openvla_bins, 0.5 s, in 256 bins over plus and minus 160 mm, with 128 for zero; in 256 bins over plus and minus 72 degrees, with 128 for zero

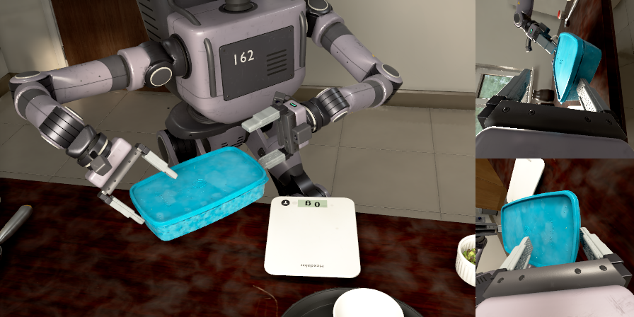R -160 70 1003, 71 59 38, -57 80 -19, 94. L 33 -24 1067, -82 44 -36, 16 78 60, 94. Camera 705, -7 -83 -55

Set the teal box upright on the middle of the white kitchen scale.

183 140 109 128 126 127 254 183 137 111 128 126 126 255
